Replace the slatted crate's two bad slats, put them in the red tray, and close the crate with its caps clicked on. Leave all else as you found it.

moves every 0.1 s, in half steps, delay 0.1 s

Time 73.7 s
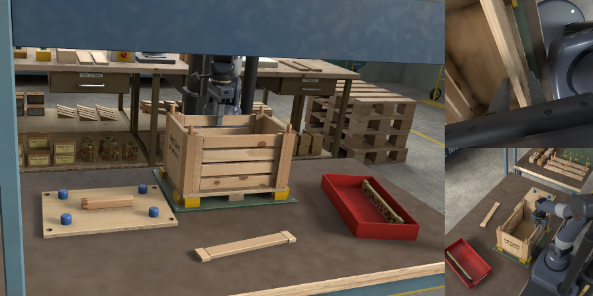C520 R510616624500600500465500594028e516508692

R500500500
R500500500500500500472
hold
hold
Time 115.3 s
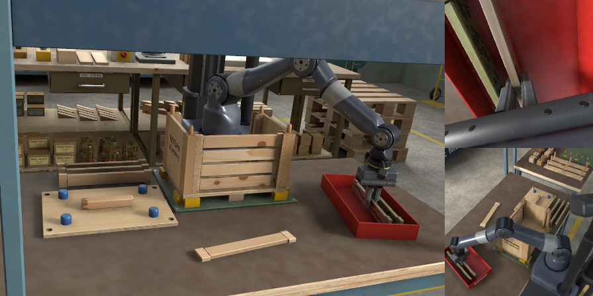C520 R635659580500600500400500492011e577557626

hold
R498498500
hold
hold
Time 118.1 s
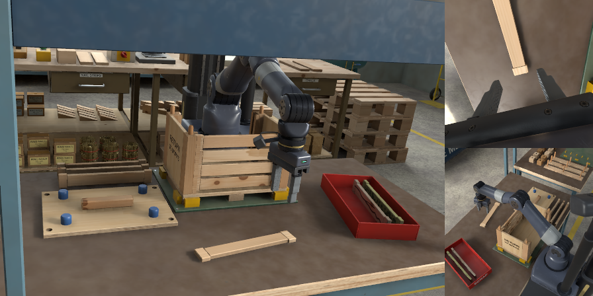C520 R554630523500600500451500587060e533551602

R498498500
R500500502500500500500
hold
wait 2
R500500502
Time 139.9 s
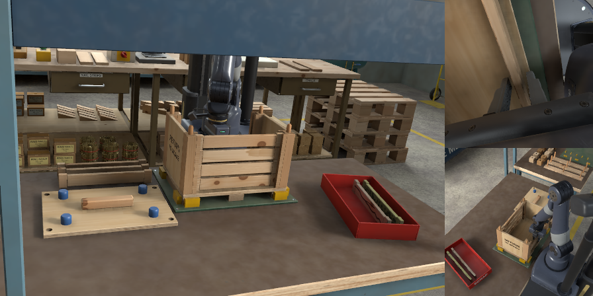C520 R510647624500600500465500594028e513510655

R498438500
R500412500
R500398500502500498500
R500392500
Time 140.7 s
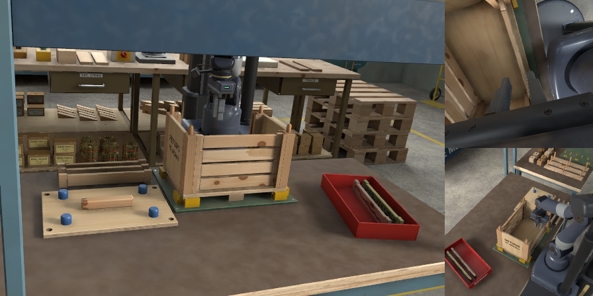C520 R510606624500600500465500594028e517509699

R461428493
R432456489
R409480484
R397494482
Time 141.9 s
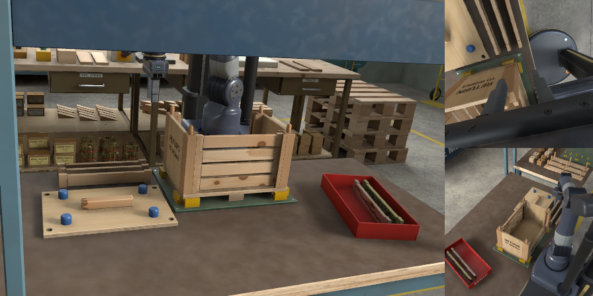C520 R452603615501600500465500594042e505508669

R416574487
R419576487
R424574488
R430568489
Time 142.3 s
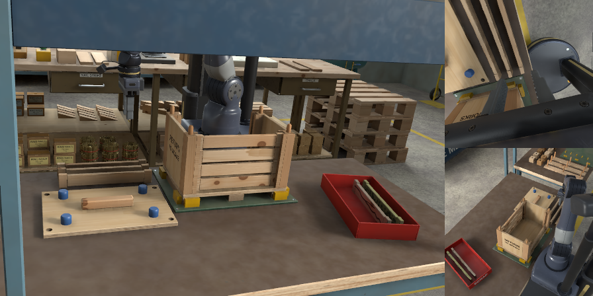C520 R435618612501600500465500594042e489513657

R449552493
R469532494
R486512498
R496504501
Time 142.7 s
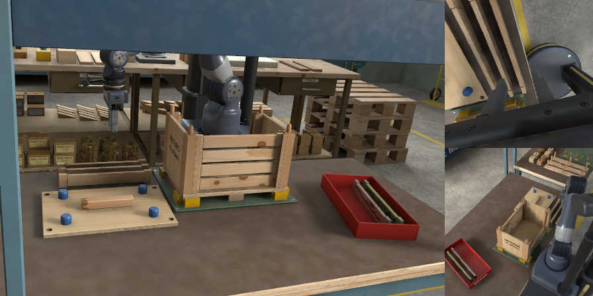C520 R427626611501600500465500594042e481517652

hold
hold
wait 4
R499510496500500500486
R493526491
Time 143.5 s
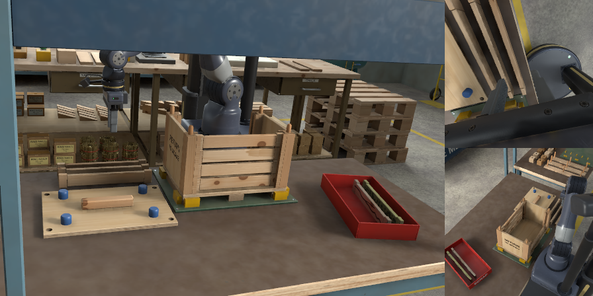C520 R427626610500600500465500594042e480518652

R483550482
R476572475
R479586477
R483594482
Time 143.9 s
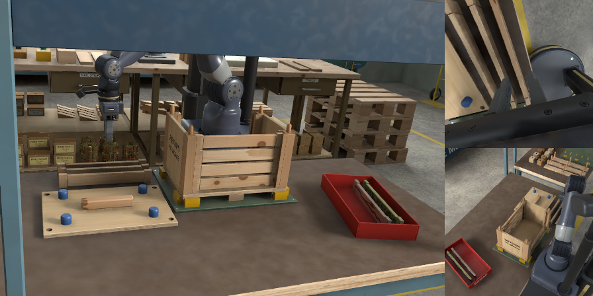C520 R423639606501600500465500594028e471525645

R493588491
R500574498
R502554500
R500536500
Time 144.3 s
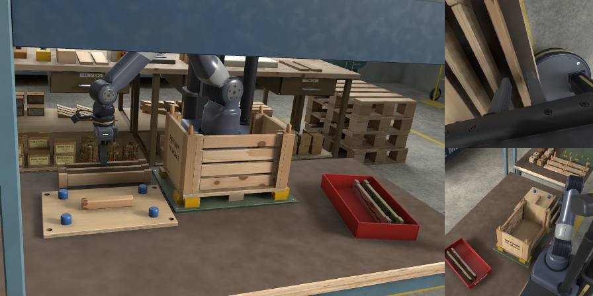C520 R421657604501600500465500594028e463534638

R500516502
R502504502
hold
R502498500500500500472
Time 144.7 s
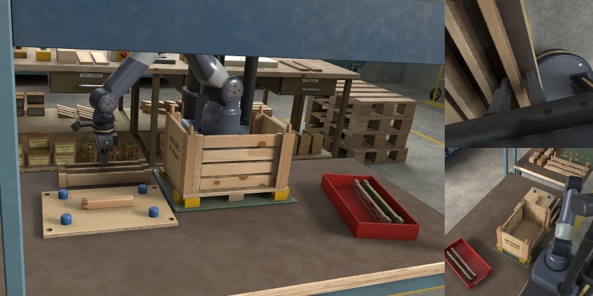C520 R421660604500600500465500594028e463535638

hold
hold
hold
hold
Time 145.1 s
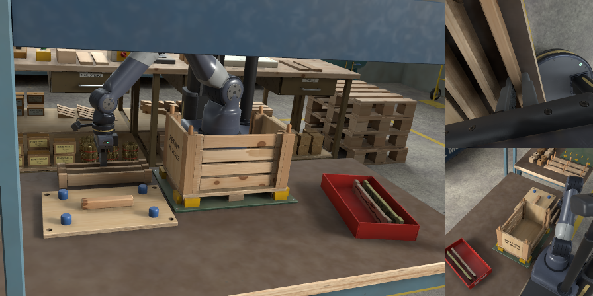C520 R421660604500600500465500594011e463535638

hold
R500486502
R500468502
R502442502
R506422501
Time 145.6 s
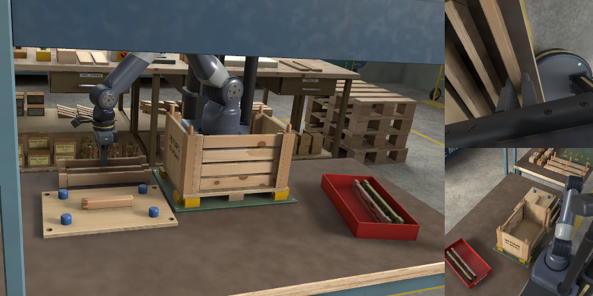C520 R421654605500600500465500594011e465532640

R512410502
R519406504
R525400505
R529396506
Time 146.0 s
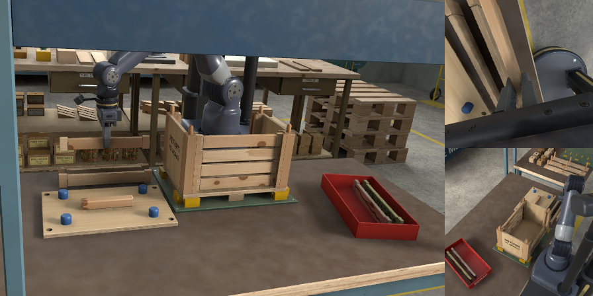C520 R425633605500600500465500594011e476521647

R529398506
R529398506
R531400506502500498500
R535400507
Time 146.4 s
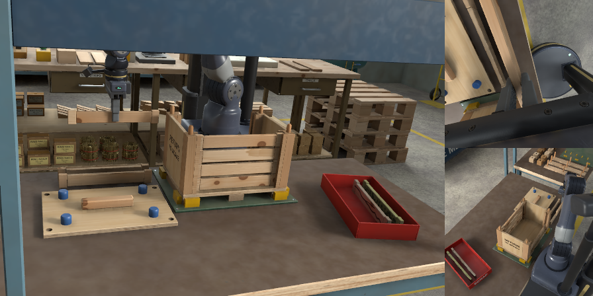C520 R431611607500600500465500594011e488514656

R546410510
R560420514500500498500
R579440518
R591460520501500496500
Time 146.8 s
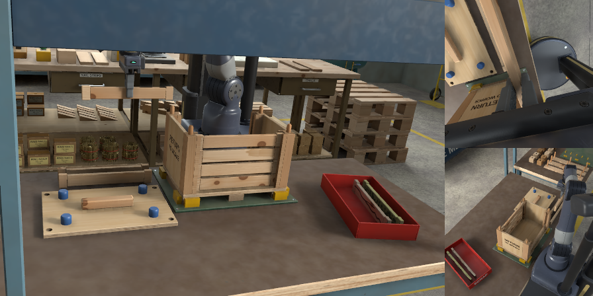C520 R444594610501600500465500594011e501509665

R600478521
R602490521501500496500
R604494520
R604496520501500496500
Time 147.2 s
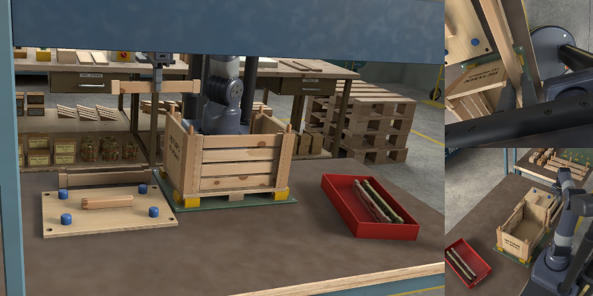C520 R466591614503600501465500594011e514507677

R606496522
R602494521
R602494521501500496500
R602496521
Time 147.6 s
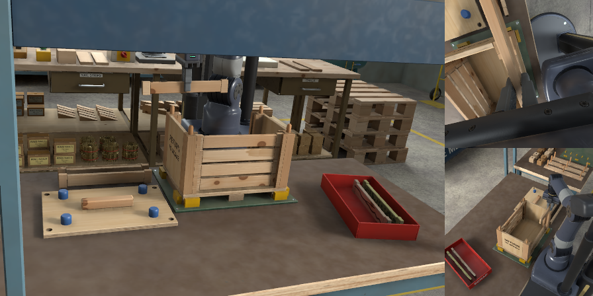C520 R489589619505600502465500594011e522508691

R604498520501500496500
R597504519501500496500
R573526514
R547546508
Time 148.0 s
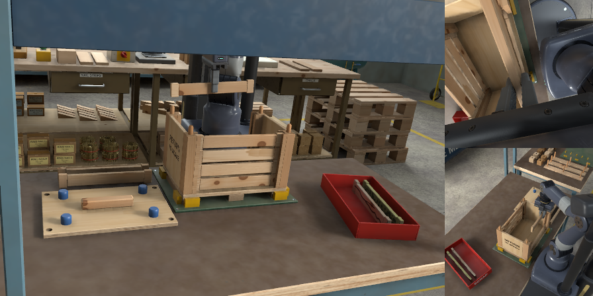C520 R508591624506600503465500594011e520510702

R523554503
R506552499500500498500
R500542498
R498528498
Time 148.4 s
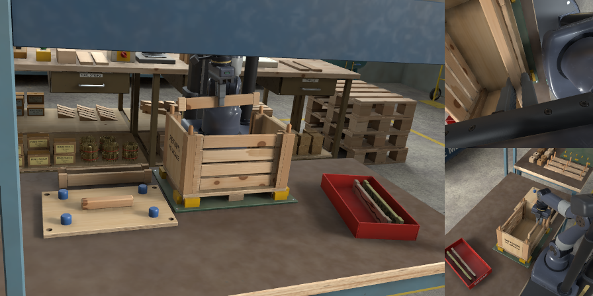C520 R511602624508600503465500594011e518509699

R494516497
R491508495
R492506497499500504500
R496508499497500506500
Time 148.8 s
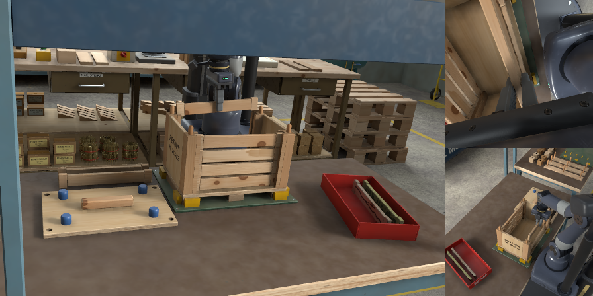C520 R510605624507600503465500594011e518509697

R496514499497500510500
R498518498495500511500
R500518500497500506500
R502518500
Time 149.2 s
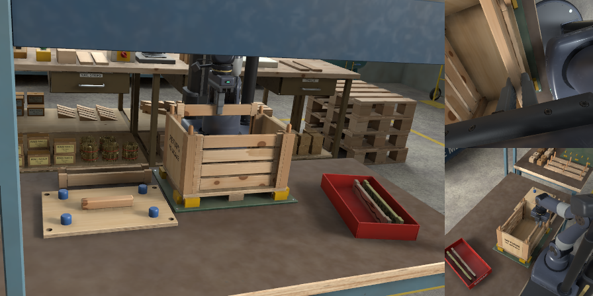C520 R510608624500600500465500594011e517509698

hold
R500502500
hold
hold
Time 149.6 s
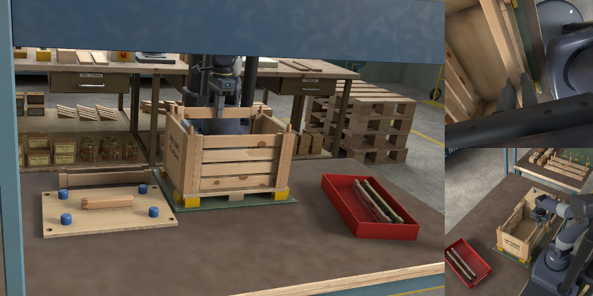C520 R510610624500600500465500594011e517509697

hold
hold
hold
R498500498
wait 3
R500512500
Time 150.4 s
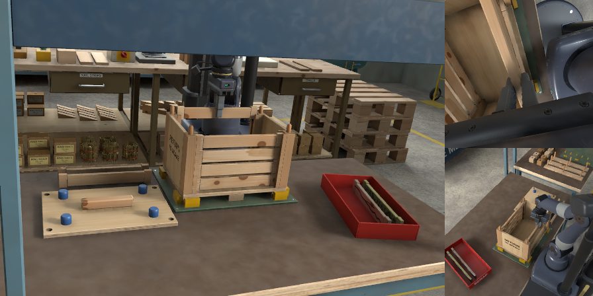C520 R510610624500600500465500594011e517509697

R500528500
R500550500
R500566498
R500578498
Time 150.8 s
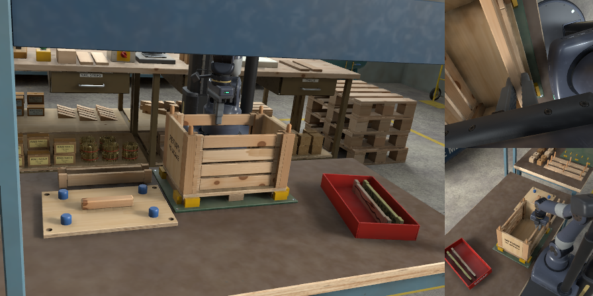C520 R510620624500600500465500594011e516508688

R500578500
R500570500
R498556500
R498540500
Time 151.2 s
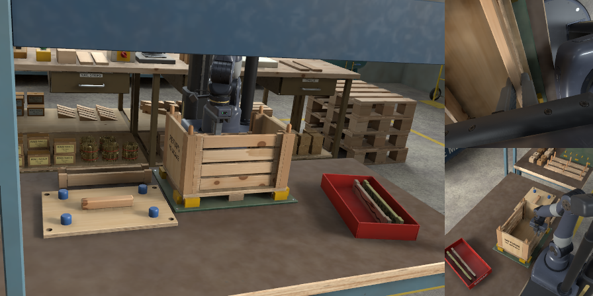C520 R510635624500600500465500594011e514507672

R500526500
R500512500
hold
hold
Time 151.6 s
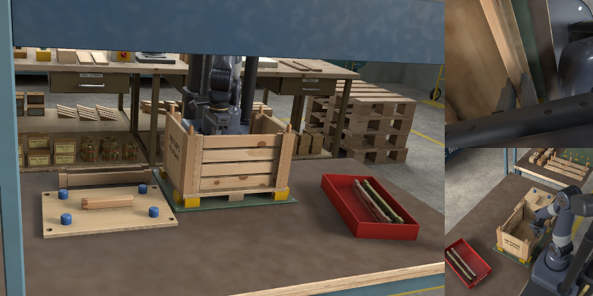C520 R510639624500600500465500594011e514507668

hold
R500500500
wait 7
R500500500500500500511
hold
hold
hold
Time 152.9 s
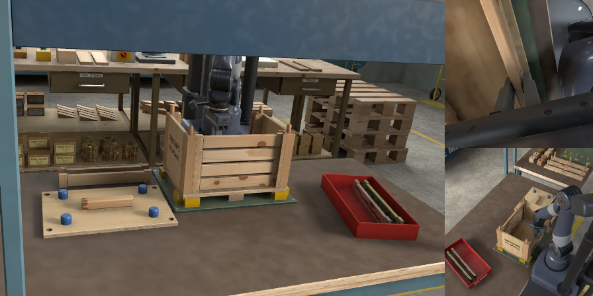C520 R511639624500600500465500593022e514508668

R498496500500500500506
R498484498
R498466498
R498436500
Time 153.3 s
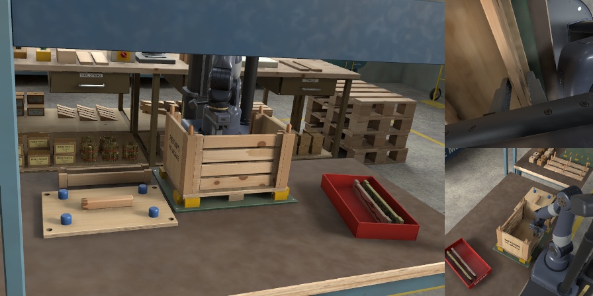C520 R510636624500600500465500593028e514507672

R500412500
R500398502
R500392500
R498390500
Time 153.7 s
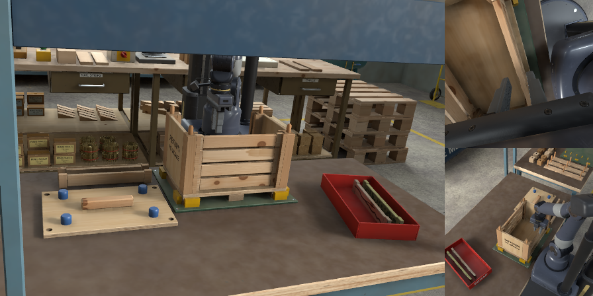C520 R510617624500600500465500593028e516508694

R492396497500500500514
R471416492
R443444483
R418474475
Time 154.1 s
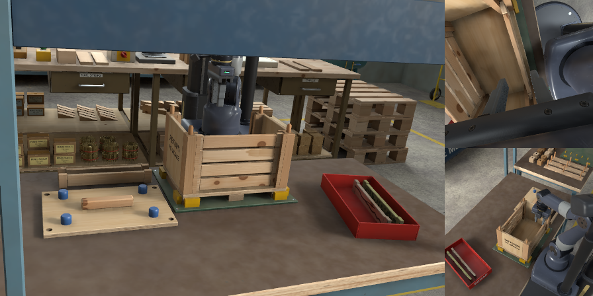C520 R506597623500600499464501593042e520510701

R401492469
R393500468
R391502468
R393506470
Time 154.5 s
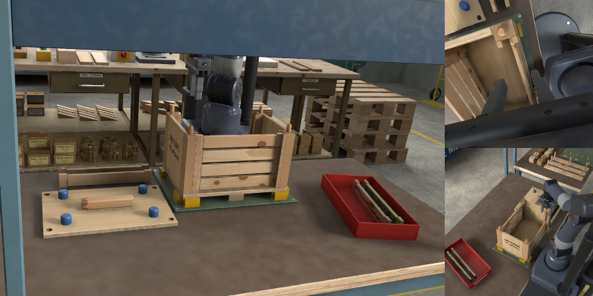C520 R485595616501600500465501594042e519507686

R393512470
R397524469
R401538471
R407554472
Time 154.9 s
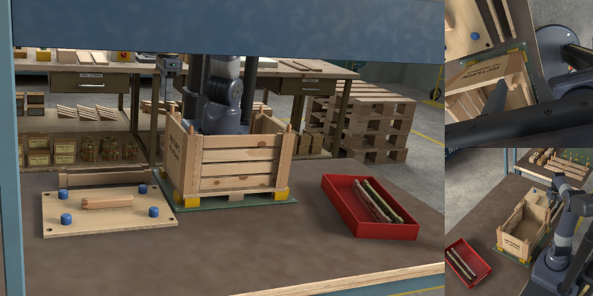C520 R463598610501600500465501594042e508507670

R412566474
R420572476
R422576478
R426576478
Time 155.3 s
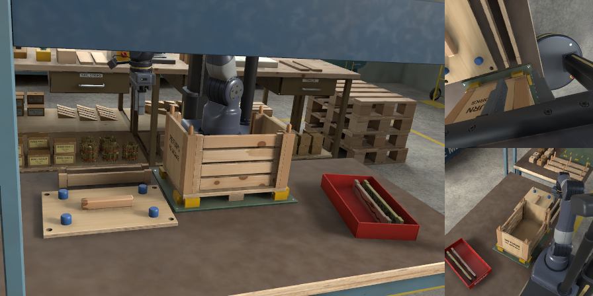C520 R444612604501600500465500593042e493512656

R433570479
R451552484
R471532492
R487514496
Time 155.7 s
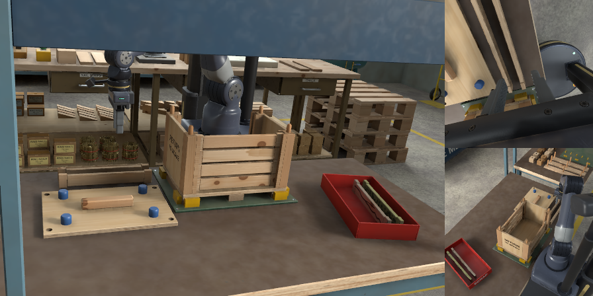C520 R432625601501600500465500593042e482518648

hold
hold
hold
hold
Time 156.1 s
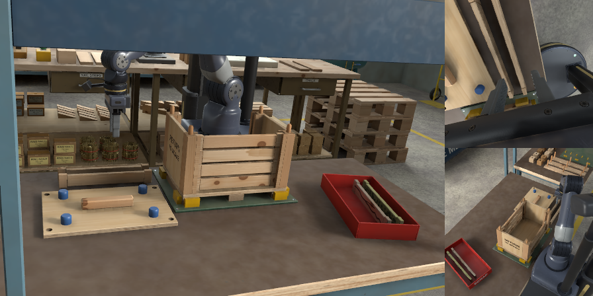C520 R431626600500600500465500593042e482519648

R500498502
hold
R502498502
hold
hold
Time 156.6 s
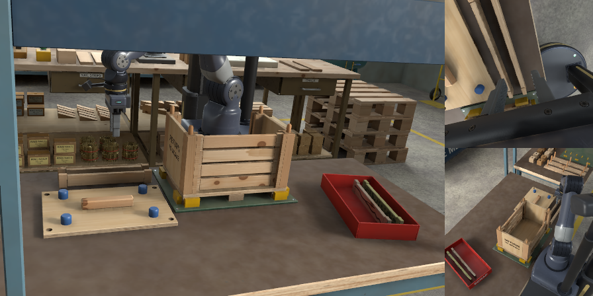C520 R431626600500600500465500594042e482519648

R500502500500500500486
R496512497
R491526491
R483548482
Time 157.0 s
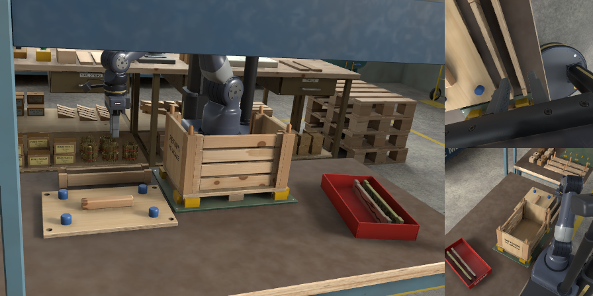C520 R430629599500600500465500594028e480520646

R478570475
R479586477
R483594482
R491588491
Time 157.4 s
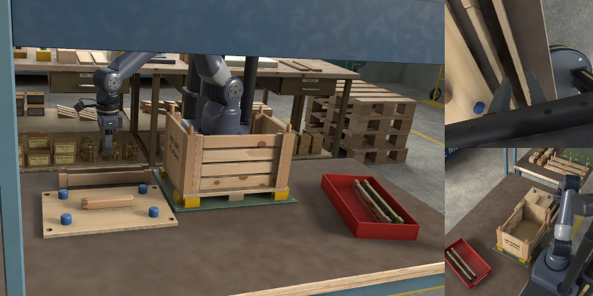C520 R426647595501600500465500593028e470530637

R498576498
R502554502
R502536502
R500516500
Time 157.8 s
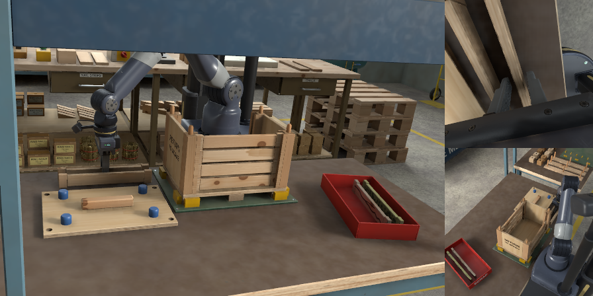C520 R425660594500600500465500593028e465537633

hold
hold
R502498502500500500472
hold
hold
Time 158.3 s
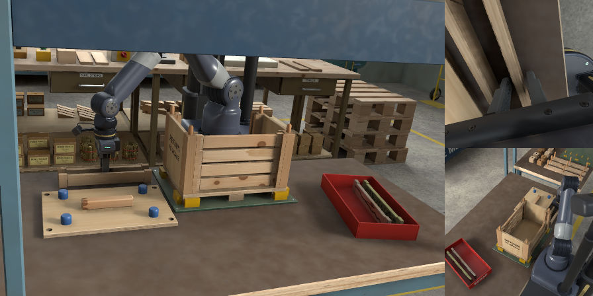C520 R425660594500600500465500593023e465537632

hold
hold
hold
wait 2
R500484500
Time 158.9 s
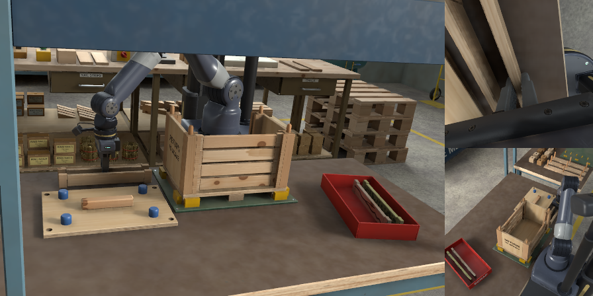C520 R425660594500600500465500593011e465537632

R500464500
R502440502
R504422501
R506406503
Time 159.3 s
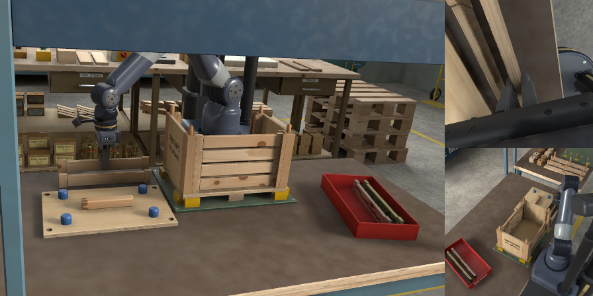C520 R425648594500600500465500594011e470531636

R508398503
R511394505
R513392504
R513390504
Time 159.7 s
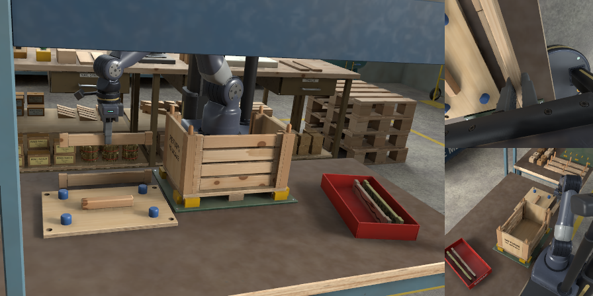C520 R427626595500600500465500594011e479521645

R513392504
R517392506
R525396509
R547408516502500498500
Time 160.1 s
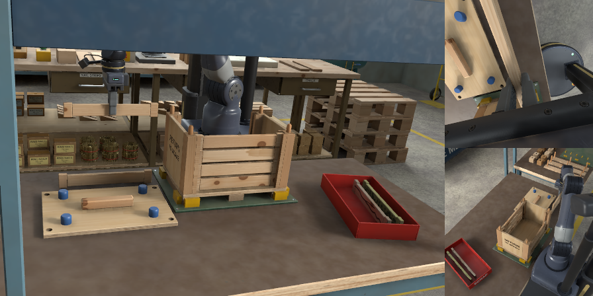C520 R431603596500600500465500594011e488515652

R568426523
R585454529502500498500
R599474533501500496500
R604488534
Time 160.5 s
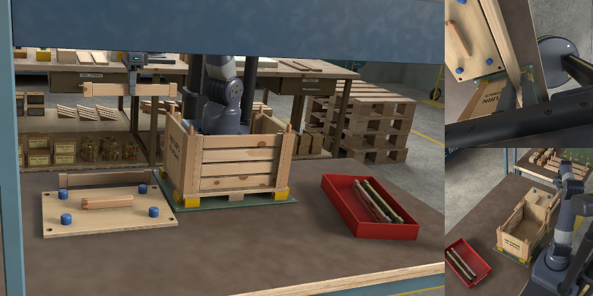C520 R449591602502600501465500594011e501509663

R604494534
R604496536501500496500
R606496536
R602496535501500496500
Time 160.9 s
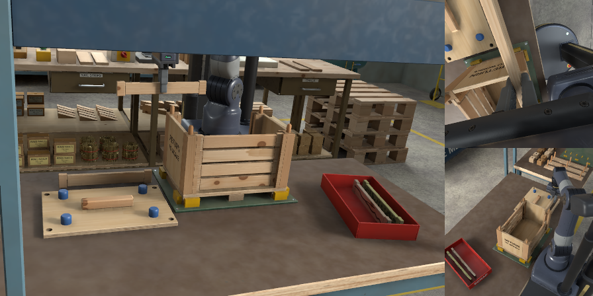C520 R471590610503600501465500594011e514507677

R604496534501500496500
R604496534501500496500
R604496534501500496500
R604498534501500496500
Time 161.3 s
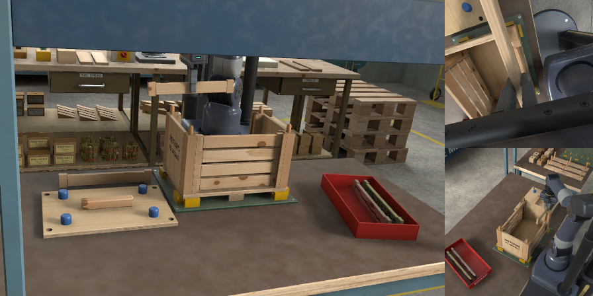C520 R493589618505600502465500594011e521508693

R597502531501500496500
R576522524
R551542515
R525554507
